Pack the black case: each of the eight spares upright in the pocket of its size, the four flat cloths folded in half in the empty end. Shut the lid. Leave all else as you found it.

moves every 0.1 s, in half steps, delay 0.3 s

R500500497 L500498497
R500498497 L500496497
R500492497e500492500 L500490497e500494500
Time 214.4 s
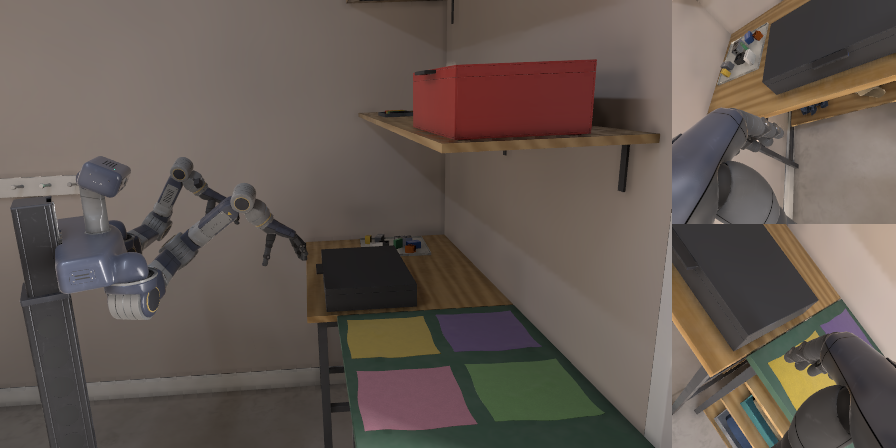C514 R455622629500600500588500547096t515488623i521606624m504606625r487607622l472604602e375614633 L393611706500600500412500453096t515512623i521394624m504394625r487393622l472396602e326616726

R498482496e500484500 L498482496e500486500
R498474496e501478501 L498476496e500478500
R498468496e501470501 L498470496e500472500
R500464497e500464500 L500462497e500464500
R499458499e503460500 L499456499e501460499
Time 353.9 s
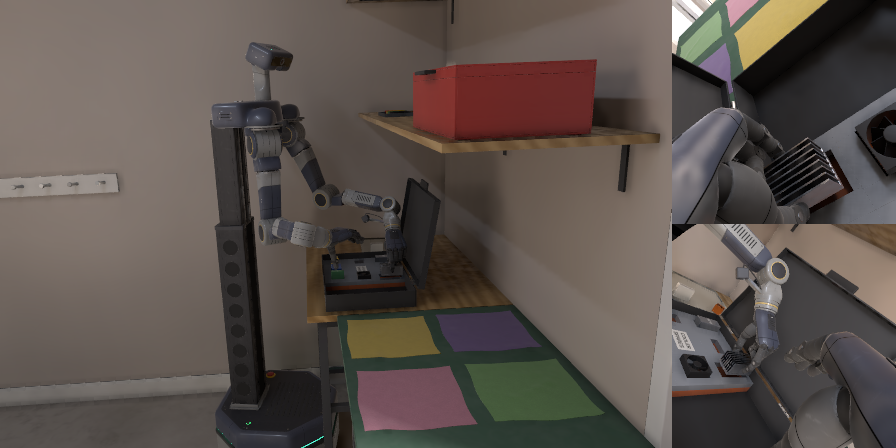C514 R503630663535585540556447564096t515488623i521606624m504606625r487607622l472604602e441616688 L547663717498600501494499600025t515481624i515427625m506455562r490457556l478458551e486606786

L497500503499502499500
L493502505497504500500t500481496i502519495
L492504506
L494504503
L499502501
L499502501
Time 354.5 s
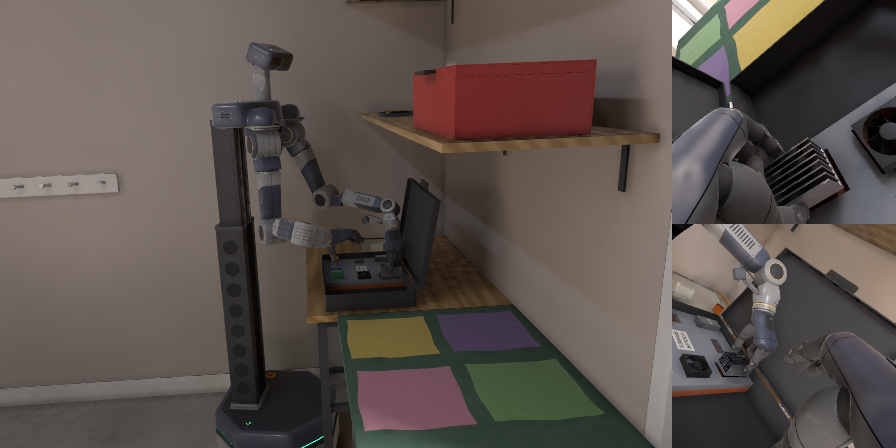C514 R503630662535585540556447564096t515488623i521606624m504606625r487607622l472604602e441616688 L546664717498600500495500600025t515481624i515427625m506455562r490457556l478458551e485607787

L499504501
L499506501
L499506501
L499508501
L497508503
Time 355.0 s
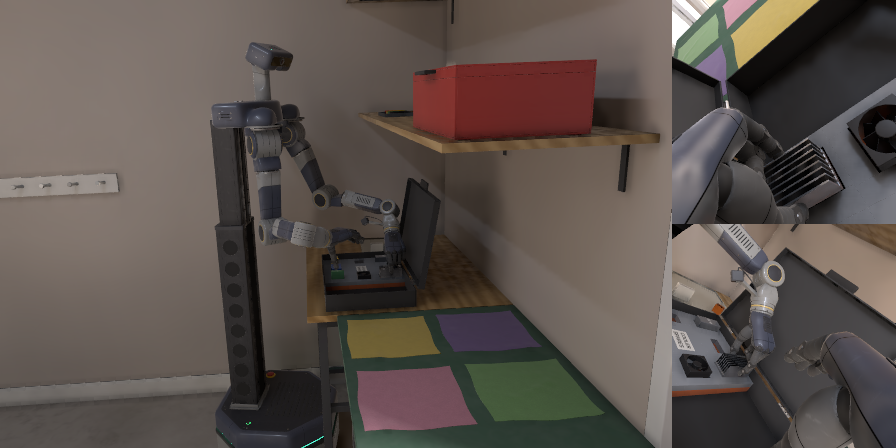C514 R503630662535585540556447564096t515488623i521606624m504606625r487607622l472604602e441616688 L546665717498600500495500600025t514481624i515427625m506455562r490457556l478458551e485607787

L497506503
L497504503
hold
L499500501
hold
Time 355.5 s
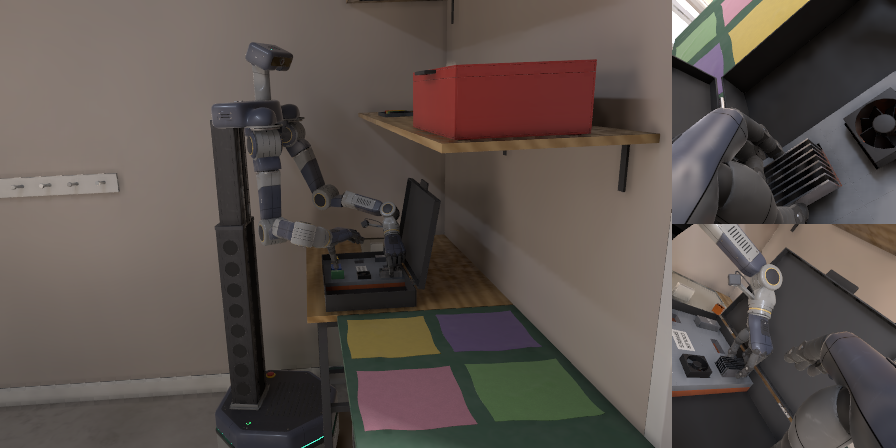C514 R503630662535585540556447564096t515488623i521606624m504606625r487607622l472604602e441616688 L546668718498600500495500600025t514481624i515427625m506455562r490457556l478458551e485607786

hold
Lt501490499i502510499
Lt500501500i500501500
Lt500501500i500498500
Lt500502500i500497500
Lt500503500i500496500
Lt500504500i500494500m500501503r500501502l500501501
Lt500504500i500494500m500502507r500503503l501502505
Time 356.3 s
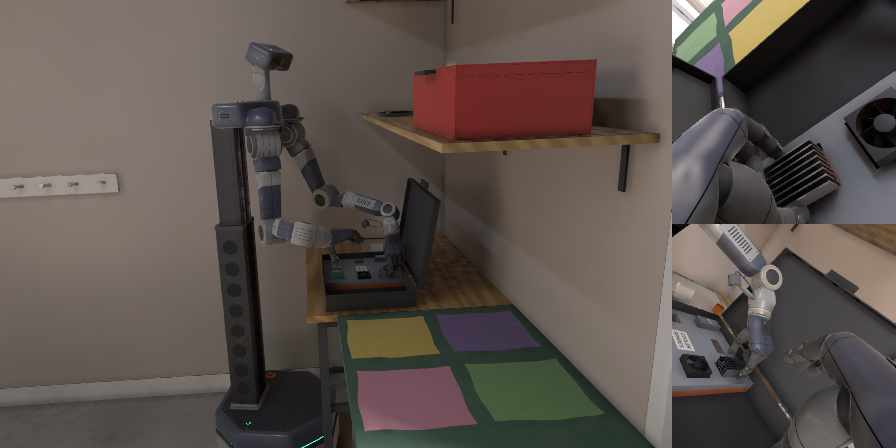C514 R503630663535585540556447564096t515488623i521606624m504606625r487607622l472604602e441616688 L546668717498600500495500600028t515484624i515426625m506455562r490457556l478458551e485607786

Li500495500m500501508r500502506l500501504
Lt501502500i500496500m500501507r500501504l501502504
Lm500500505l500501504
Lr500500502l501501504
Lt501500500m500499502r500500505l500500504
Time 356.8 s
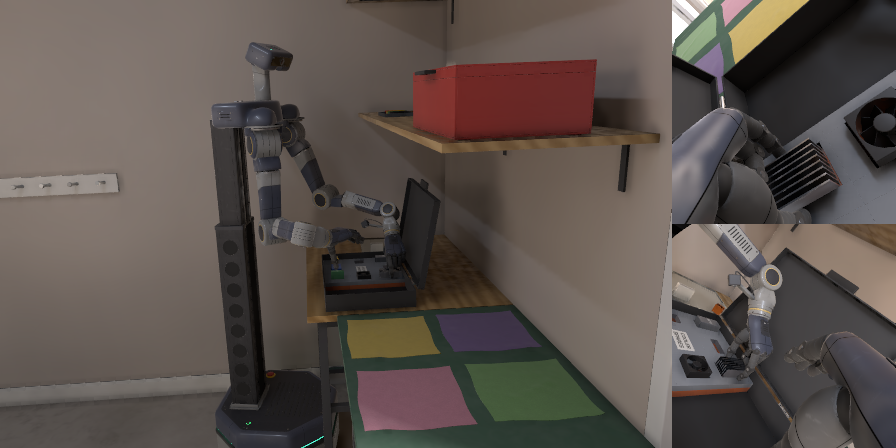C514 R503630662535585540556447564096t515488623i521606624m504606625r487607622l472604602e441616688 L546668717498600500495500600034t514487624i515420625m507457569r490459559l478460554e485607786

Lt501492500i501507500m500499500r500500503l501500501
Lt500484499i501515499m500500497r500500499l501499498
Lt501480497i502520497
L499488501i501514498m500500497r500500497l501500497
L499466501t501489498i501510498m500500497r500500497l500500498
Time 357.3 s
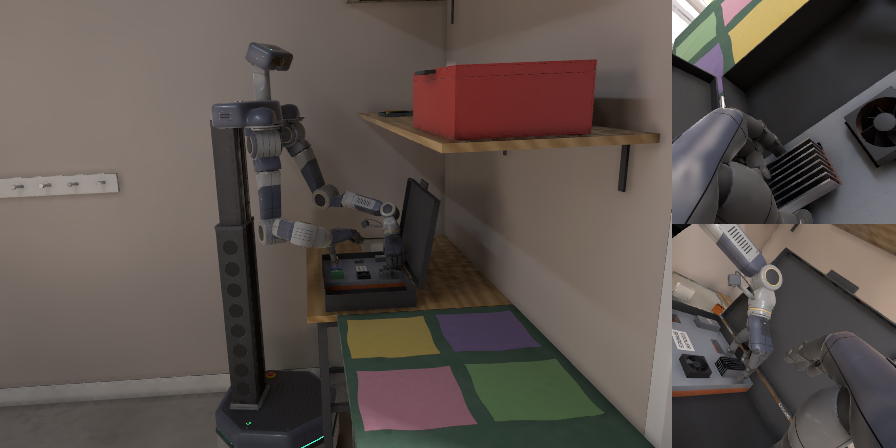C514 R503630662535585540556447564096t515488623i521606624m504606625r487607622l472604602e441616688 L546668717498600500495500600035t515487624i515418625m506456574r490460565l478461559e485607786

L499446501499498499500t500495500i500505500m500500497l500500498
L497438503499494499500t500501500i500499500m500500497r500499497l500500498
L495444509499486499500m500500499r500499500l500499500
L492458520500476500500m500500502r500500502l500500502
L489470530500470500500m500500504r500500504l500500503
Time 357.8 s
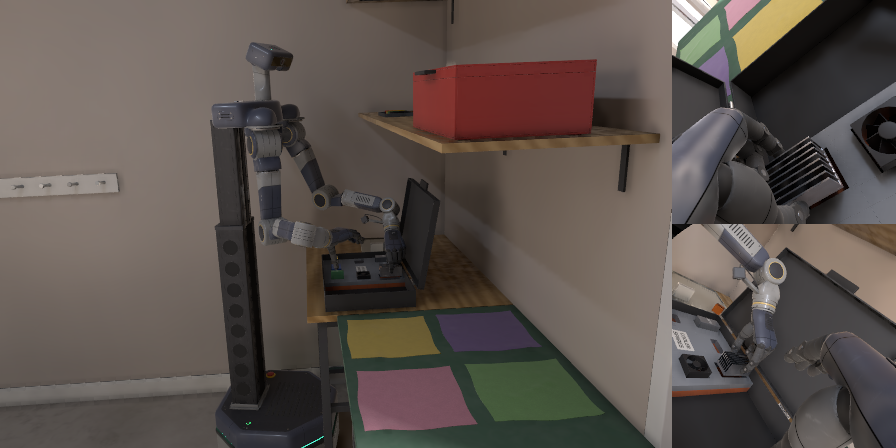C514 R503630662535585540556447564096t515488623i521606624m504606625r487607622l472604602e441616688 L546662717498600500495500600025t516481624i515425625m507456569r490460561l479460555e485607787

L488476540501468499500t500504500i500497500m500500506
L484480550501468499500l500500502
L487484545500474500500r499500502l500500502
L491492524
Li500499500r500500502
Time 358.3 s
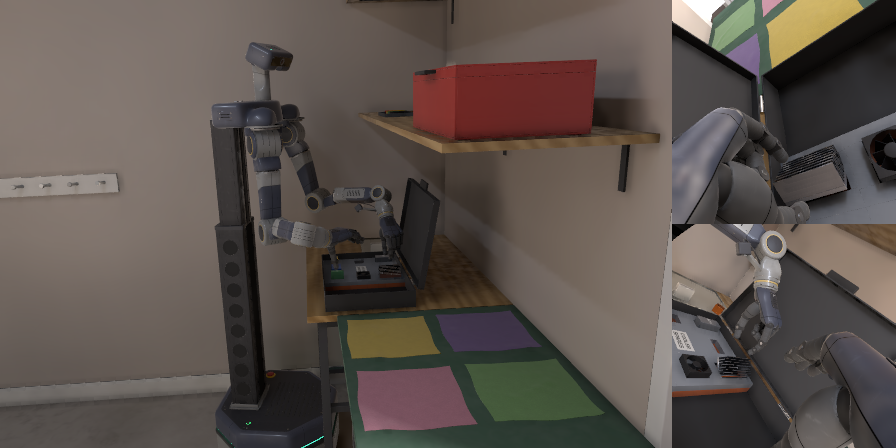C514 R503630662535585540556447564096t515488623i521606624m504606625r487607622l472604602e441616688 L544651723500600499473501596027t516482624i515424625m507457571r490459563l479460557e476611791

hold
L499500501500500500500t500502500i500499500r500501501
L500498494503504500500t500504500i500496500
L501500484507508501500
L504504474514514502500
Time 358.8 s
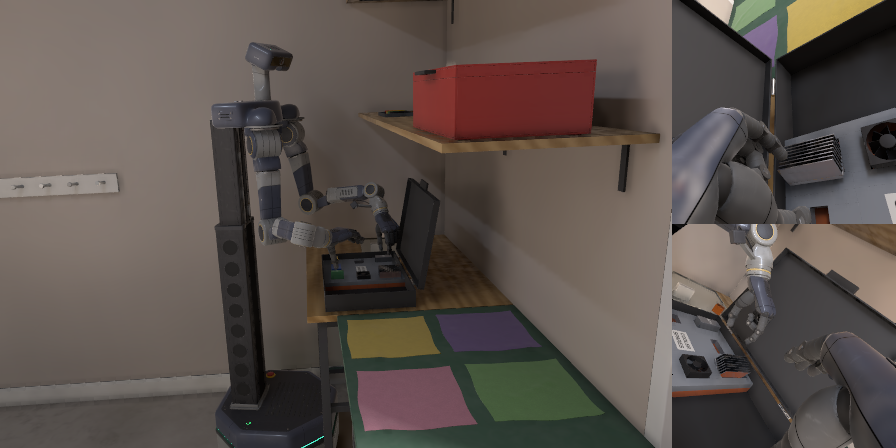C514 R503630663535585540556447564096t515488623i521606624m504606625r487607622l472604602e441616688 L542649729500600499462501592032t515485624i515421625m507457574r490459565l478460559e470613794

L505508467519520503500
L505510464519522503500
L505512467519522503500
L504516471520522505500
L504516474519520503500
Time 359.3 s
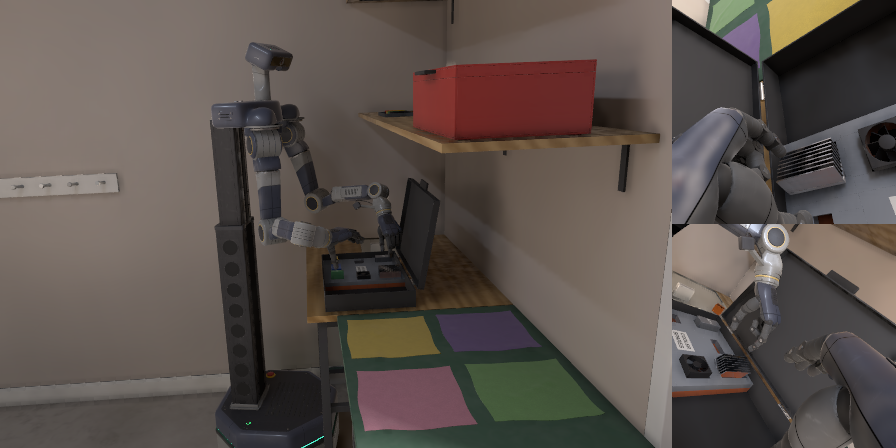C514 R503630663535585540556447564096t515488623i521606624m504606625r487607622l472604602e441616688 L543650724498600509471491595037t515489624i515417625m507457574r490460566l478460559e478610790

L502520477517518502500
L503526479516514503500
L502530486510510504500
L500530497504506501500
L496528507
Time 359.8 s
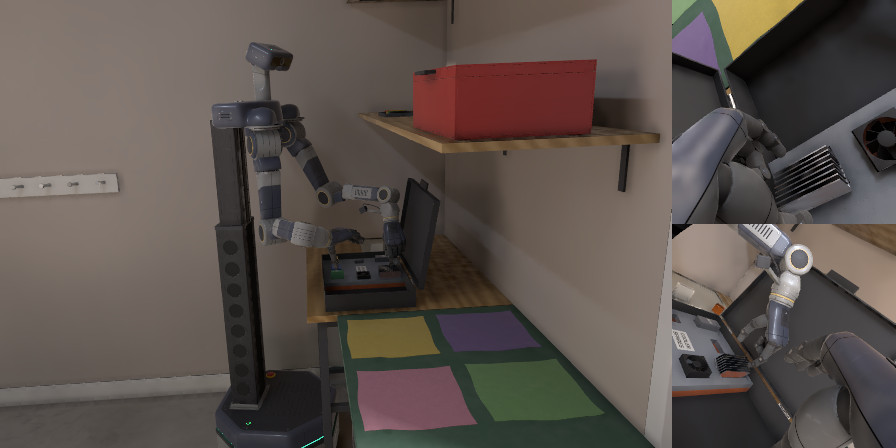C514 R503630662535585540556447564096t515488623i521606624m504606625r487607622l472604602e441616688 L545655717498596527491473596037t515489624i515417625m507457574r490460566l478460559e491602781

L496524510
L496520513
L498514511
L499508507
hold
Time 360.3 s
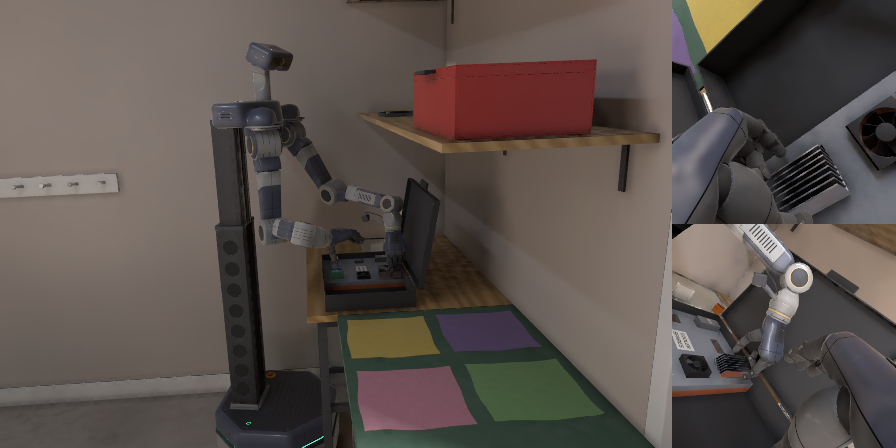C514 R503630662535585540556447564096t515488623i521606624m504606625r487607622l472604602e441616688 L545663716498595533496467594037t515489624i515417625m507457574r490460566l478460559e493600777

L499500504
hold
Lt500497500i500502500
Lt500494500i500506500
hold
Lt500496500i500505500
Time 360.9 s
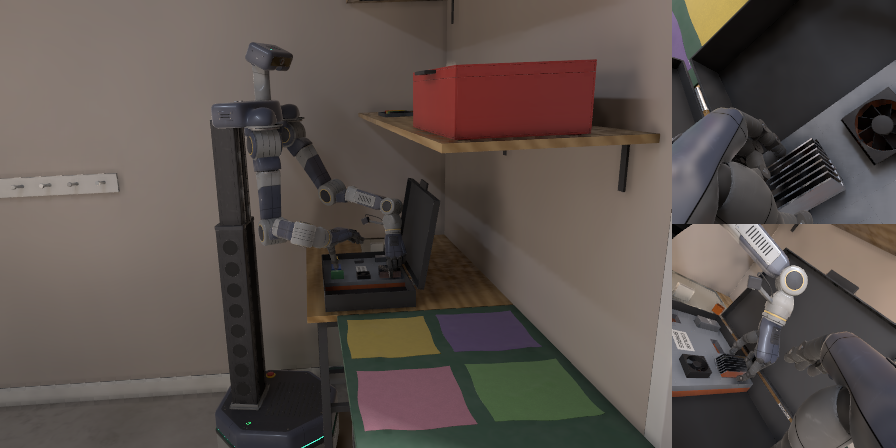C514 R503630662535585540556447564096t515488623i521606624m504606625r487607622l472604602e441616688 L545665717498595532496468595037t515489624i515417625m507457574r490460566l478460559e493600778

Lt500497500i500505500
Lt500497500
Lt500497500i500499500
Lt499500500i500501500
Lt500493499i500508499m500500499r500500499
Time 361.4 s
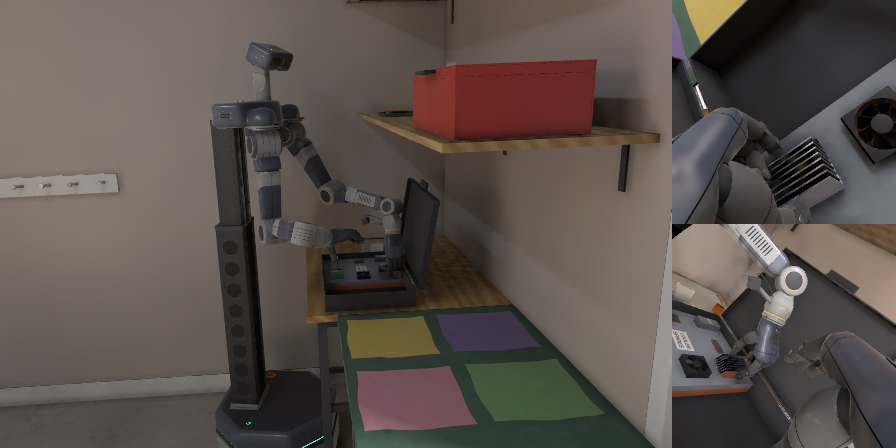C514 R503630662535585540556447564096t515488623i521606624m504606625r487607622l472604602e441616688 L545665717498595532496468595028t515483624i515423625m507457574r490460566l478460559e493600778

Lt501486498i501516498m500500497r500500497l501500498
Lt502482496i502519496
Lm500500497r500500497l501500497
Lt501481496i502519496m500500497r500500497
Lm500500497l501500498
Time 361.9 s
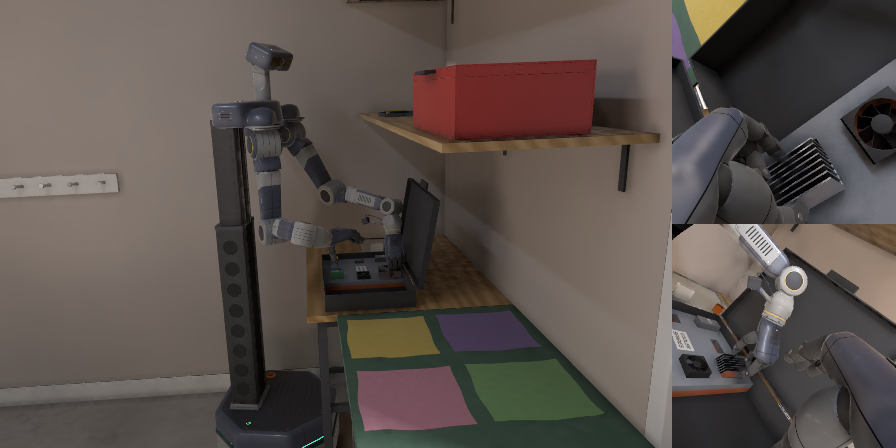C514 R503630662535585540556447564096t515488623i521606624m504606625r487607622l472604602e441616688 L545665717498595532496468595025t515481624i515425625m507456573r490460565l478460559e493600778

Lm500500497r500500497l500500498
Lm500500497l500500498
L499494501
L499490501m500500497r500499497l500499498
L497488503494500500500
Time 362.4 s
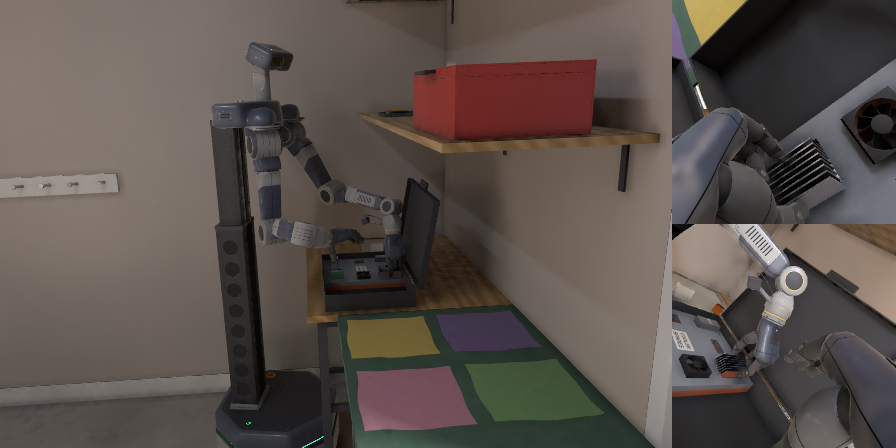C514 R503630662535585540556447564096t515488623i521606624m504606625r487607622l472604602e441616688 L545665717498595532496468595024t515480624i515426625m507456568r490460561l479460555e493600778

L499488504487500499500
L499490507482498499500m500499498r500499499l500499498
L499490507479498500500
L499492507476500500500
L500494506476500500500i503519496r500498499
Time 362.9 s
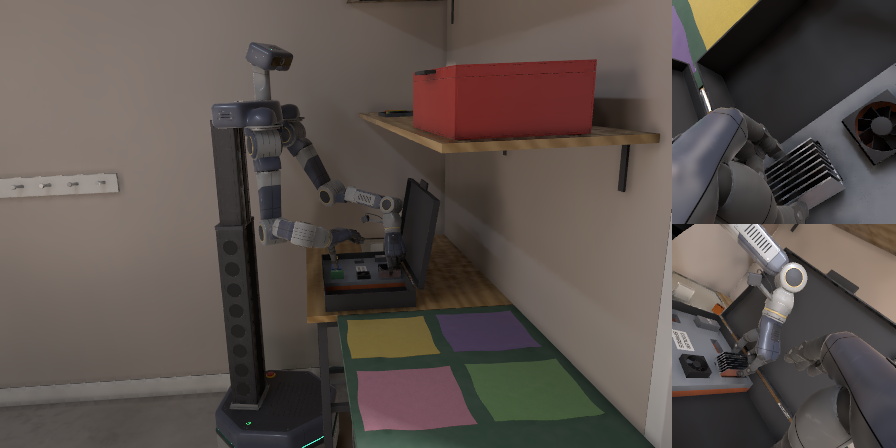C514 R503630662535585540556447564096t515488623i521606624m504606625r487607622l472604602e441616688 L545663717498596528496472596024t515480624i514426625m507456564r490459557l478459552e492601780

L500494506476500500500
L500494506476500500500
L499498507479498500500
L499498507482500499500
L500498506486500501500
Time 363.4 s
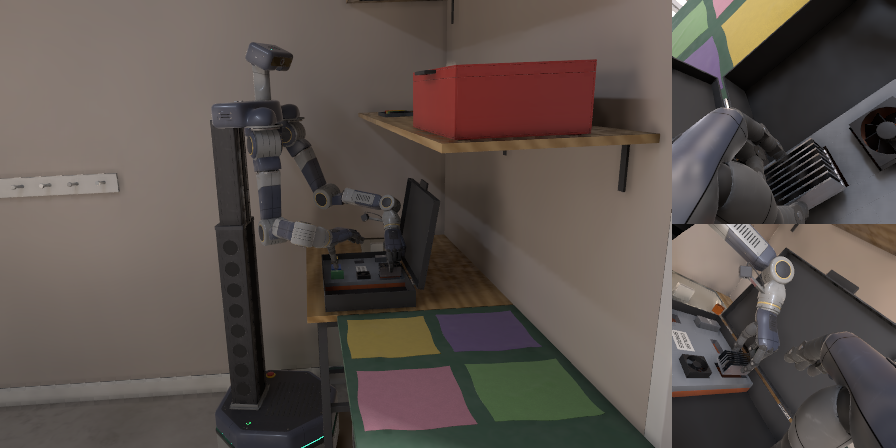C514 R503630663535585540556447564096t515488623i521606624m504606625r487607622l472604602e441616688 L545662717498600507496493600025t515480624i515426625m507455562r490457556l478458551e486606785

L499498504489500501500
hold
L499498501497500500500
hold
hold
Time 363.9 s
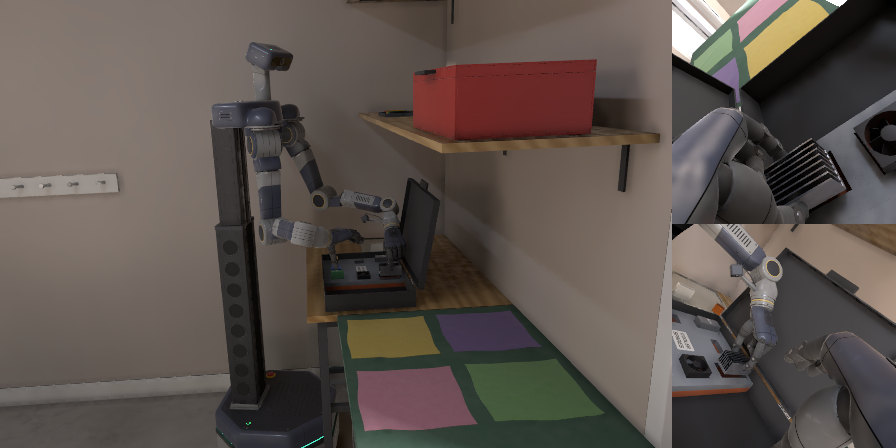C514 R503630663535585540556447564096t515488623i521606624m504606625r487607622l472604602e441616688 L546662718498600491495509599025t515480624i516426625m507455562r490457556l478458551e483608788

hold
L499500501503498500500
L499506499506498500500
L499506499506500500500
L497504500
L499504501
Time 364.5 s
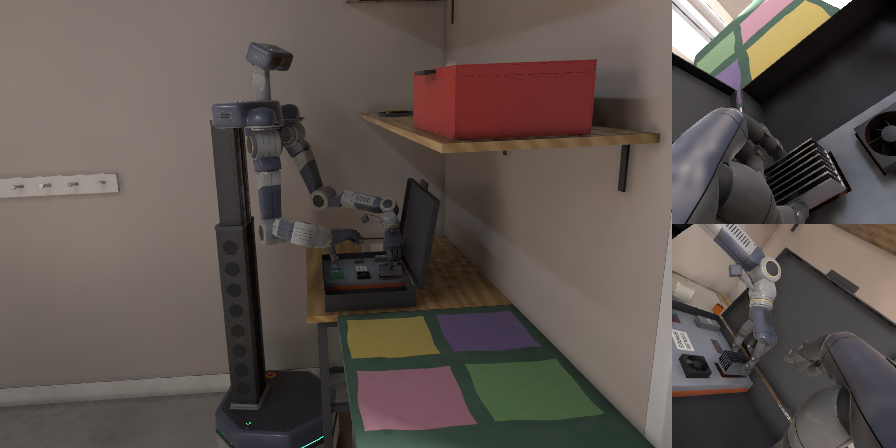C514 R503630662535585540556447564096t515488623i521606624m504606625r487607622l472604602e441616688 L546662718498600490494510599025t515480624i516426625m507455562r490457556l478458551e483608788

L497504503
L497504503
L499506501
L499508501
L499508501
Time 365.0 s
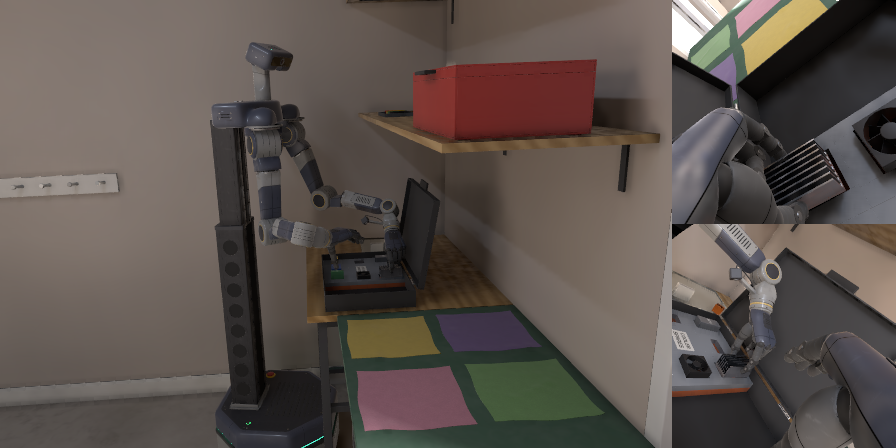C514 R503630662535585540556447564096t515488623i521606624m504606625r487607622l472604602e441616688 L546664718498600493494507600025t515480624i516426625m507455562r490457556l478458551e484608787

L497510503
L499498501
hold
hold
hold
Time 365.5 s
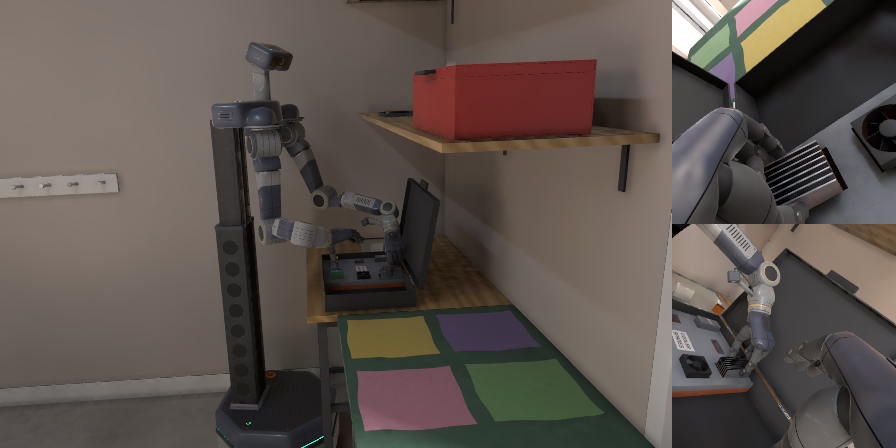C514 R503630663535585540556447564096t515488623i521606624m504606625r487607622l472604602e441616688 L546665717498600493494507600025t515480624i516426625m507455562r490457556l478458551e484608787

hold
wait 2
L496498504
L493498505
L493498505
L494498503
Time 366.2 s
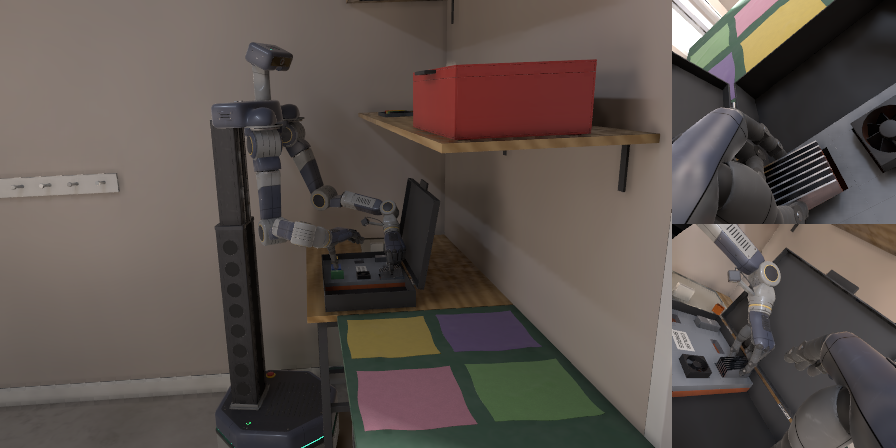C514 R503630662535585540556447564096t515488623i521606624m504606625r487607622l472604602e441616688 L546665717498600493494507600025t515480624i516426625m507455562r490457556l478458551e484608787

L496500502
L499502501
L501502501
L501502501
L501502501
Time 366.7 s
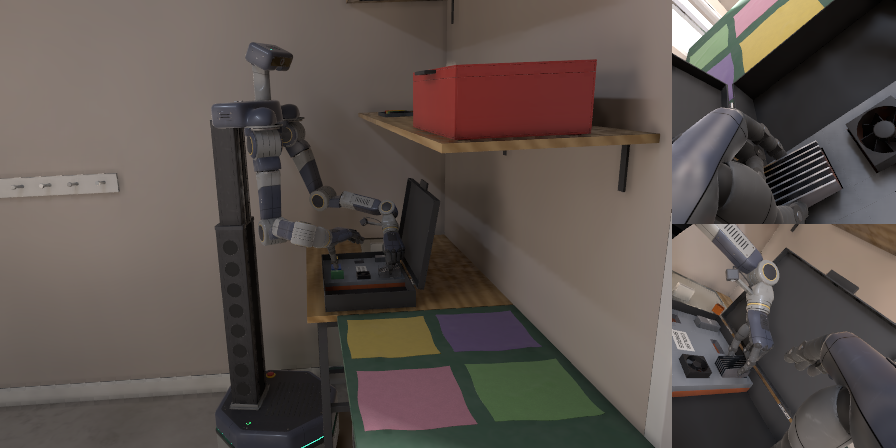C514 R503630663535585540556447564096t515488623i521606624m504606625r487607622l472604602e441616688 L545665718498600493494507600025t514480624i516426625m507455562r490457556l478458551e483608788

L500502503
L500502503
L500504503
Lt503481496
L499500501
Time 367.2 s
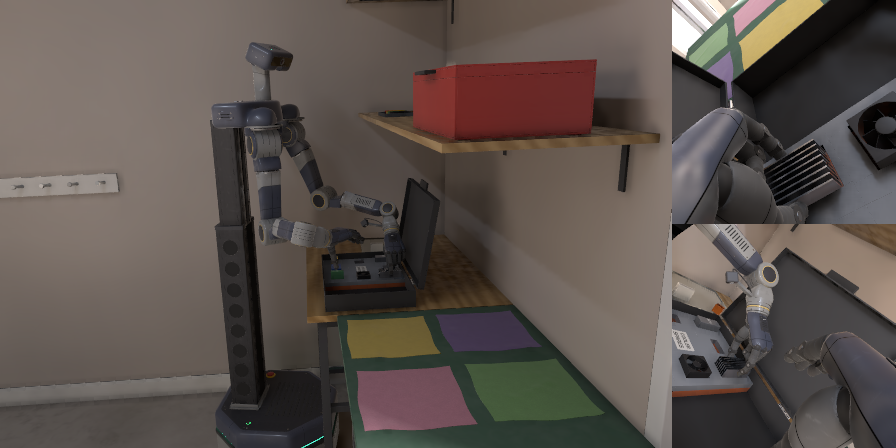C514 R503630662535585540556447564096t515488623i521606624m504606625r487607622l472604602e441616688 L546666718498600493494507600025t515480624i516426625m507455562r490457556l478458551e483608787

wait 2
L499502501t501487498i501513498
Lt500497500i500503500
Lt500501500i500499500
Lt500502500i500498500
Lt500503500i500497500
Lt500505500i500495500m500500501r500500501l500500501
